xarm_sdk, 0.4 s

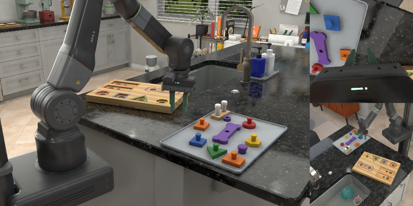R 491 -45 90, 0 1 -100, -55 83 0, 34. Base. Camera -248 -881 531, 56 75 -35, 80 -60 -1
arm.set_servo_cartesian([491.3, -45.2, 89.8, 179.7, 0.4, -146.5])
arm.set_gripper_position(263)
base.move(0.0, 0.0, 0.0)

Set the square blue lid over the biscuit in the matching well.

arm.set_servo_cartesian([477.8, -141.2, 81.8, 179.8, 0.2, -147.6])
base.move(0.0, 0.1, 0.0)
